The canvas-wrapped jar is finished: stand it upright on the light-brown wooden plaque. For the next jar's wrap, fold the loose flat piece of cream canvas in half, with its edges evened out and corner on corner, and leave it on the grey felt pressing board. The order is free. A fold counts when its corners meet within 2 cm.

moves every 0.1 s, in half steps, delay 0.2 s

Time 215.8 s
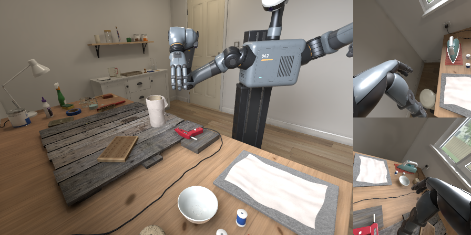C524 R502540427500600499498499400096t517487622i529606624m506607625r482607621e513556512 L622513357500600500501500600096t517513622i529394623m506393625r482393621e700485421

hold
Rt500499499i500502499
Rt500492497i501509496m500505498r500502499
Rt500485492i502517489m500512493r499509495
Rt500480487i502520487m500520486r498516490
Rt500484489i502515487m500515489r498517488
Rt500491492i501509491m500510491
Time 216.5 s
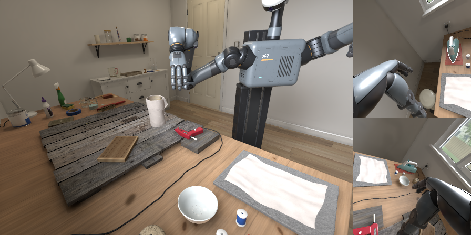C524 R502540427500600499498499400096t517479619i530614620m506612622r482610620e513556512 L622513357500600500501500600096t517513622i529394623m506393625r482393621e700485421

Rm500506495r499507494
Rr499505495
hold
R491496509498502498500e501496510
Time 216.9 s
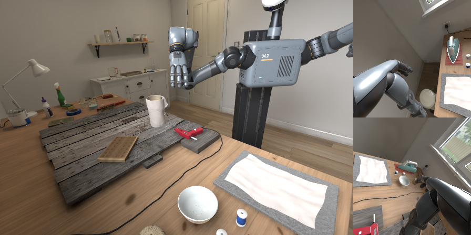C524 R502540427500600499498499400096t516464607i532629607m506629609r480627607e513556512 L622513357500600500501500600096t517513622i529394623m506393625r482393621e700485421

R475490524499502494500e501488526
R457484544497504490500e503476545
R440478560495508487500e505474551
R431478569494510483500e509476551
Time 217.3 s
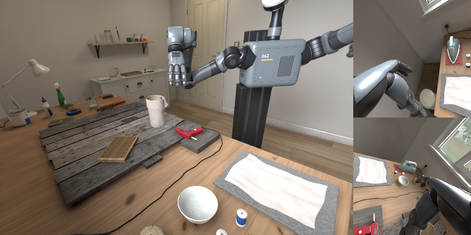C524 R500539429502600498497498400096t516463606i532630606m506631608r480630604e513555515 L622513356500600500501500600096t517513622i529394623m506393625r482393621e700485421

R428480573492512481500e510480541
R430490573490514477500e516484544
R436502572489516473500e517496534
R443512569487516471500e516510520
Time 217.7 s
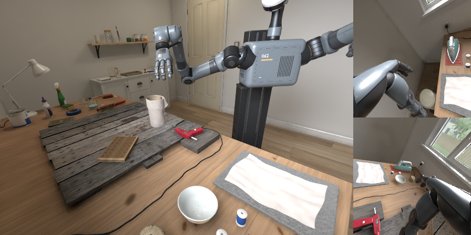C524 R486534443513599493490494401096t516463606i532630606m506631608r480630604e515550525 L622513357500600500501500600096t517513622i529394623m506393625r482393621e700485421

R449522565487516471500e516514518
R454530560489516469500e519502530
R458536554489516469500e519502528
R462540552489518471500e518512516
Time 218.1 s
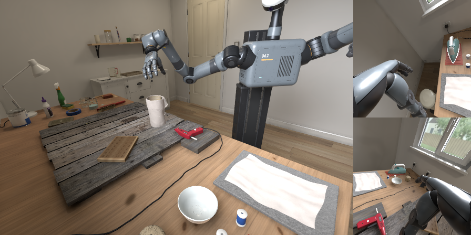C524 R475536458533592480477488403096t516463606i532630606m506631608r480630604e519551531 L622513357500600500501500600096t517513622i529394623m506393625r482393621e700485421

R467546551489518471500e519522508
R469552549487516471500e518524504
R469560547487516471500
R469564545489518471500
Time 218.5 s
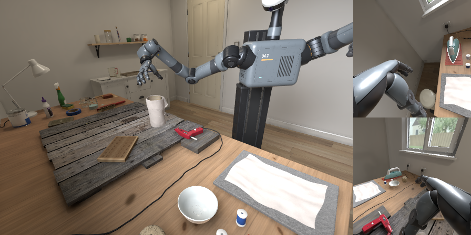C524 R467544469550580467462486409096t516463606i532630606m506631608r480630604e523553535 L622513357500600500501500600096t517513622i529394623m506393625r482393621e700485421

R471566543489516469500
R471572545487516469500
R471578545487518471500
R471584545489518471500
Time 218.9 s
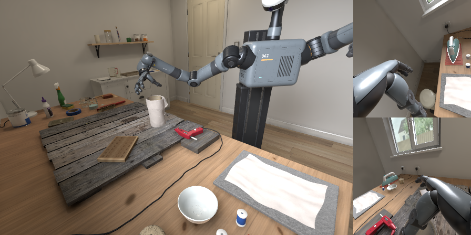C524 R461557478562563453448488415096t516463606i532630606m506631608r480630604e526558534 L622513357500600500501500600096t517513622i529394623m506393625r482393621e700485421

R471588543489516471500
R473588544489516471500
R474584542491516473500
R478568534492512479500
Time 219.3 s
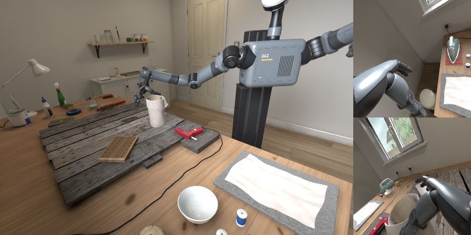C524 R454574487567543440436493424096t516463606i532630606m506631608r480630604e525561531 L622513357500600500501500600096t517513622i529394623m506393625r482393621e700485421

R485548525495508485500
R495528514499506492500
hold
hold
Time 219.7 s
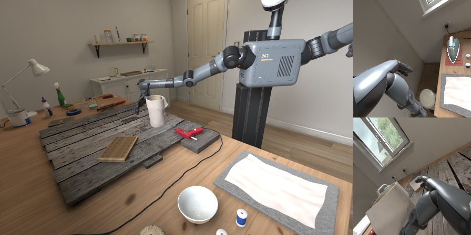C524 R450589494567527431429499430096t516463606i532630606m506631608r480630604e516554524 L621513357500600500501500600096t517513622i529394623m506393625r482393621e700485421

hold
hold
R509508489e524522523
R525514474e550546545
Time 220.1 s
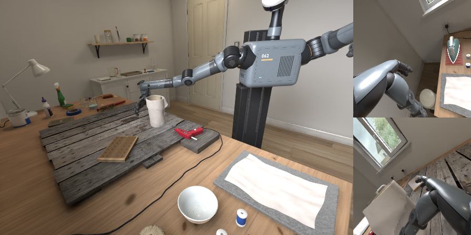C524 R450590495567526430428500431096t516463606i532630606m506631608r480630604e515553523 L622513357500600500501500600096t517513622i529394623m506393625r482393621e700485421

R540516462e563558549
R547512455498500500500
R545510454
R536506461
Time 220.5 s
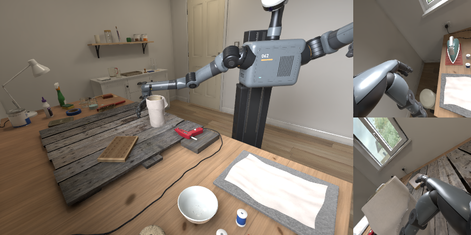C524 R454593490567527431428500430096t516463606i532630606m506631608r480630604e524560530 L621513357500600500501500600096t517513622i529394623m506393625r482393621e700485421

R522502478
R509500493
R500500498
Rt501501500i500499501m500498501r500499501
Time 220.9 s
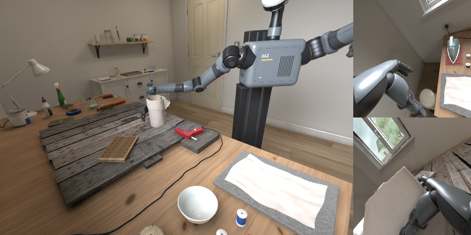C524 R462594482567526431428500431096t516463606i532630606m506631608r480630604e534568534 L622513356500600500501500600096t517513622i529394623m506393625r482393621e700485421

Rt500506505i499494506m500493506r501494506
Rt500510509i499489510m500488510r501489510
Rt500512509i499489509m500488509r501488509
Rt500511506i498487509m500487508r501487509
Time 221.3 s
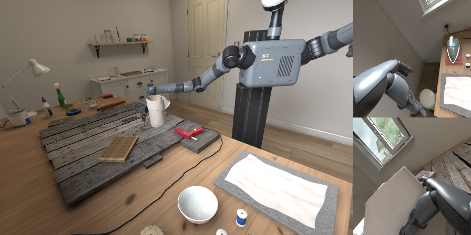C524 R462594482567526430428500431096t517464607i532628608m506628610r480629606e534568534 L622513357500600500501500600096t517513622i529394623m506393625r482393621e700485421

Rt500510505i498487508m500487507r501487508
Ri499487507m500488506r501488506
Rt500505502i499486504m500489503r501487503
Rt500506502i499488502m500490501r501488501
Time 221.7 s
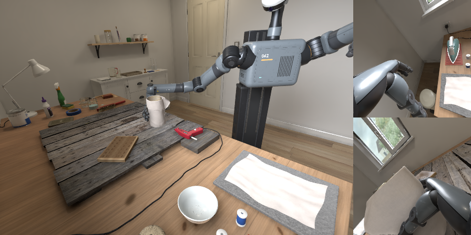C524 R462594482567526430428500431096t517477617i530613620m506612621r481613618e534568534 L622513357500600500501500600096t517513622i529394623m506393625r482393621e700485421

Rt500507503i499492501m500488500r501488500
Rt500509504i499491500m500488500r501488500
Rt500504501i499487500m500488500r501488500
Rt500509503i500494501m500497500r500498500
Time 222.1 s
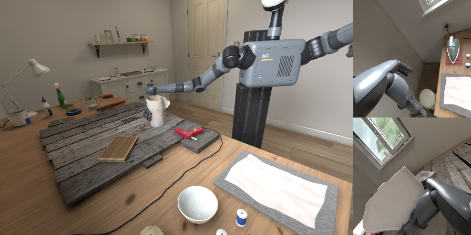C524 R462594482567526431428500431096t517484620i528598624m506598624r483597621e534568534 L622513357500600500501500600096t517513622i529394623m506393625r482393621e700485421

Rt500525506i499488501m500493500r500497500
Rt501538507i499481501m500490500r500495500
R500486500t501538505i498479500
R500468500m500488499r500494501
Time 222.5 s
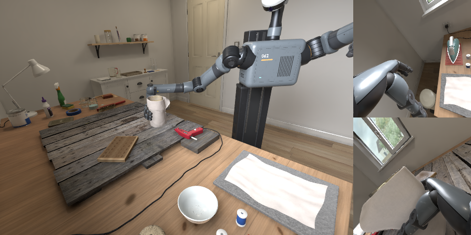C524 R462594482567526430428500431094t517484621i528594624m506594625r483594621e534568534 L622513357500600500501500600096t517513622i529394623m506393625r482393621e700485421

R500456500t501536505
R502456500r500494501
R502470500r500495501
hold
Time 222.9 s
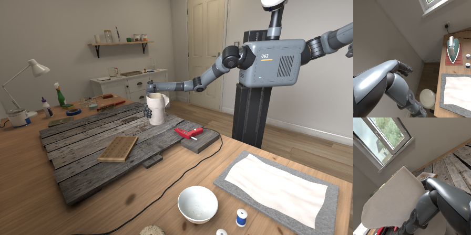C524 R462589482567526431428500431091t515488622i528595624m506596625r483595621e535567535 L621513356500600500501500600096t517513622i529394623m506393625r482393621e700485421

R500496500
Rr500495500
hold
hold
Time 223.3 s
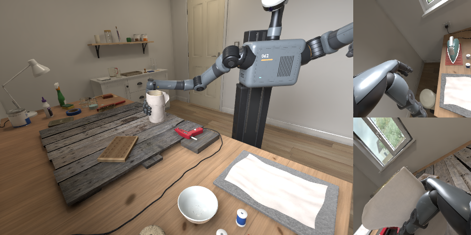C524 R462585482567526431428500431092t514488622i528596624m506596625r483596621e535567536 L621513357500600500501500600096t517513622i529394623m506393625r482393621e700485421

hold
R502496500
Rr500494501
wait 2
Rr500495501
hold
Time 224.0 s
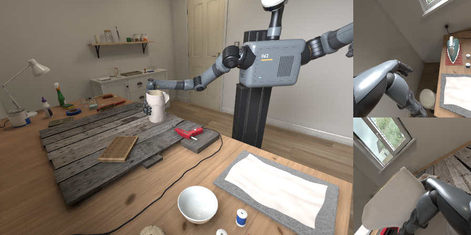C524 R462585482567526431428500431092t514488622i528596624m506596625r483596621e535567537 L621513357500600500501500600096t517513622i529394623m506393625r482393621e700485421

hold
R491490485500504500500
R481484468500508500500r500496500
R469478447500514500500
R459476431500520500500
R454476421500522502500r500495501e486504480
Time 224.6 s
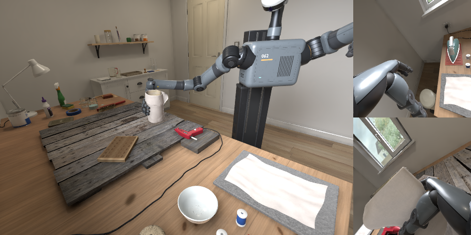C524 R460584479565526429426500433091t514488622i528596624m506596625r483596621e535567536 L621513357500600500501500600096t517513622i529394623m506393625r482393621e700485421

R452482417500522502500e484504476
R450490414500524500500e481506470
R449498412500524500500r500496500e482508464
R449500412500524502500e478506460
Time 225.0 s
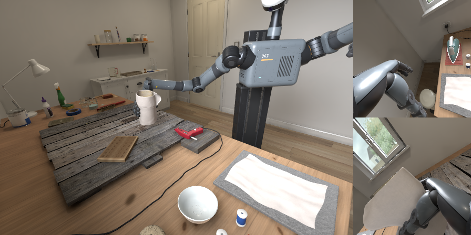C524 R449579462554526420417500444091t514489622i528596624m506596625r483596621e532568531 L621513356500600500501500600096t517513622i529394623m506393625r482393621e700485421

R450504414500524502500
R450504414500524500500r500495501
R452504415500522500500
R454506421500522502500t504535504
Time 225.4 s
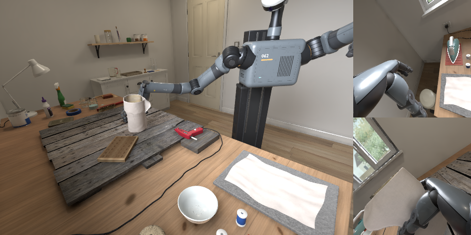C524 R437580443540526412409500459091t514489622i528596624m506596625r483597621e527569522 L621513356500600500501500600096t517513622i529394623m506393625r482393621e700485421

R457510427502520502500r500496500
R466514440502514500500
R472516455
R479520468r500495501
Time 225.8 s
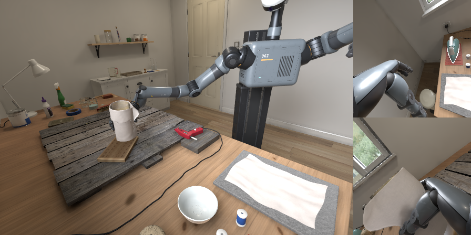C524 R427582426526526407404500473090t514489622i528596624m506596625r483596621e522569511 L621513356500600500501500600096t517513622i529394623m506393625r482393621e700485421

R485516474
R493508487
Rr500496500
R502496502
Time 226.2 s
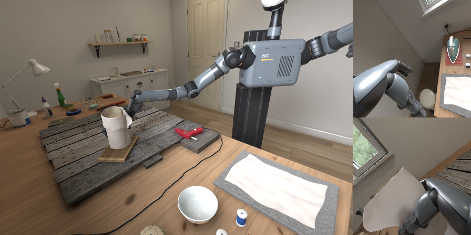C524 R421586418524526406403501475090t514489622i528596624m506596625r483596621e518567500 L621513356500600500501500600096t517513622i529394623m506393625r482393621e700485421

hold
Rr500495501
R500498500
R500502500
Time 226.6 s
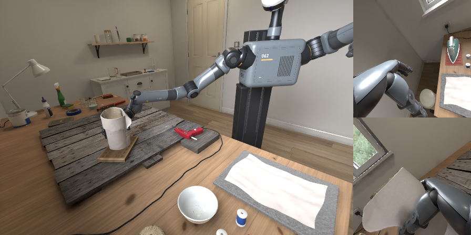C524 R421587417524526406403500476090t514489622i528596624m506596625r483597621e518567500 L621513357500600500501500600096t517513622i529394623m506393625r482393621e700485421

R502506500r500496500
R502508502
R502508502
R502512502r500495500
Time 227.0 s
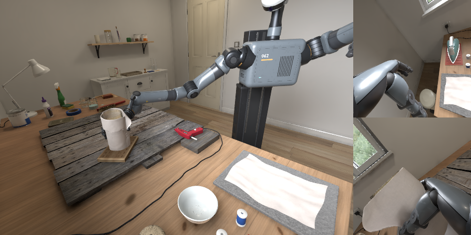C524 R421588417524526406403500476090t514489622i528596624m506596625r483596621e517567499 L621513356500600500501500600096t517513622i529394623m506393625r482393621e700485421

R500498500500500500500
hold
Rr500494501
hold
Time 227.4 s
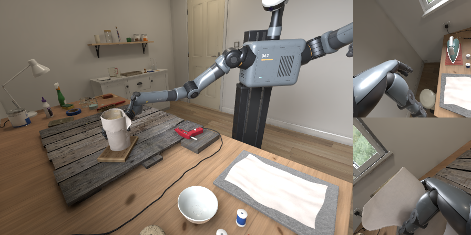C524 R421588418523525406403500476090t515490622i528596624m506596625r483596621e518567498 L622513357500600500501500600096t517513622i529394623m506393625r482393621e700485421

hold
Rr500495501
hold
R502498500t503533504i498478501m500487499
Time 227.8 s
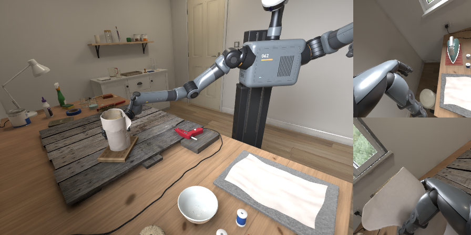C524 R421588417523526406403500476090t515490622i528596624m506596625r483596621e518567499 L621513356500600500501500600096t517513622i529394623m506393625r482393621e700485421

Rt502520504i499490500m500497498r499504498
Rt502494498i502515494m500517493r498521492
Rt502477487i503529486m500529487r497532484
Rt502472484i503527486m500526488
Rt501478485i502519488
Rt500490491m500509494r499506496
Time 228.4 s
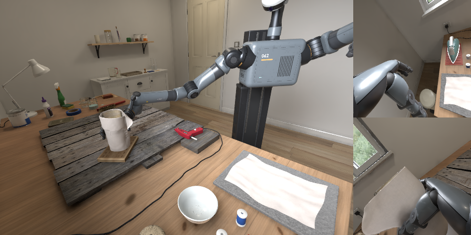C524 R421588417523525406403500476096t516483620i530611618m506612618r481616614e518567499 L622513357500600500501500600096t517513622i529394623m506393625r482393621e700485421

hold
hold
hold
R500500502
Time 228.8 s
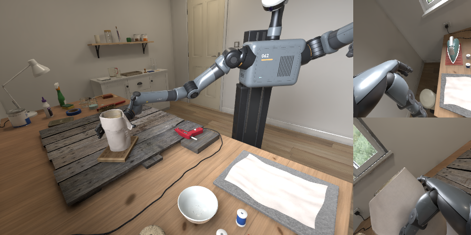C524 R421588417523526406403500476096t517463606i532629607m506630608r480630604e518567499 L622513357500600500501500600096t517513622i529394623m506393625r482393621e700485421

R496492518
R490478537
R486456559
R483436569
